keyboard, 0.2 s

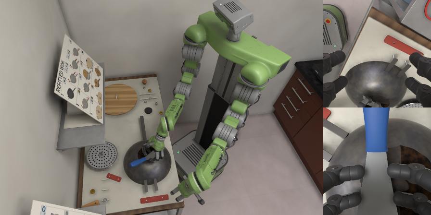R -40 1204 599, -36 87 -34, -68 0 74, 23, tips 18 -20 129, 18 19 131, -18 26 129, -18 -27 130. L 129 1095 376, -14 97 20, -81 0 -59, 78, tips 18 47 147, 18 -47 147, -18 -47 147, -18 46 147. Base. Camera 1327, 2 78 63, 100 -2 0

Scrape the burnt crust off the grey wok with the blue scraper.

R> a20 s19 x2
